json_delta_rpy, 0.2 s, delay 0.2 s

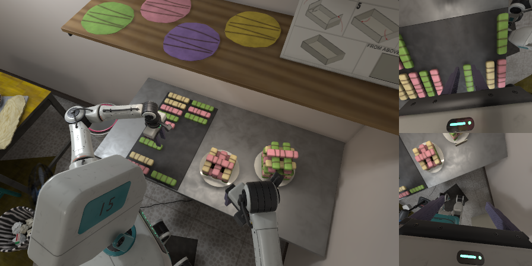R 383 -179 412, 0 0 -100, 0 -100 0, 128. L 382 377 102, 0 0 -100, -88 -48 0, 37. Base. Camera 212 -228 1175, 28 42 -86, 80 -60 -3

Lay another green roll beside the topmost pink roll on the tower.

{"left": {"position": {"x": -11.9, "y": 19.9, "z": -10.5}}}
